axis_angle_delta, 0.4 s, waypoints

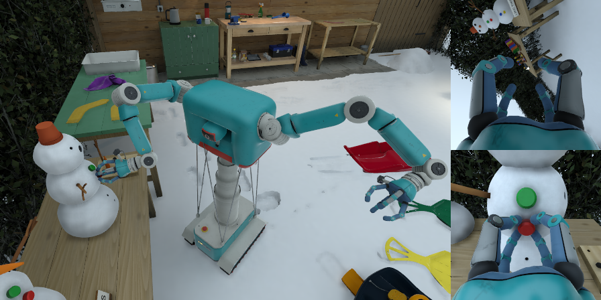R 580 -251 300, 82 -56 -14, -48 -52 -71, 26, tips 0 -18 122, 19 0 122, 0 21 122, -20 0 123. L 151 712 416, 82 -39 -42, -49 -11 -86, 56, tips 0 34 123, 34 0 123, 0 -35 123, -35 0 123. Base. Camera 835 623 1028, -62 -48 -62, -62 79 1

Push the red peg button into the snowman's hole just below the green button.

right position: -2.6 1.2 0.0; rotation: 0.79 0.38 -0.48 3.0; gripper: 4.8; thumb: 0.0 -1.3 0.0; index: 1.2 0.0 0.1; middle: 0.0 1.0 0.0; ring: -1.0 0.0 0.0
left position: 0.0 0.0 0.0; gripper: 5.6; thumb: 0.0 -0.1 0.0; index: 0.0 0.0 0.0; middle: 0.0 0.0 0.0; ring: -0.1 0.0 0.0
base: 0.0 0.0 0.0
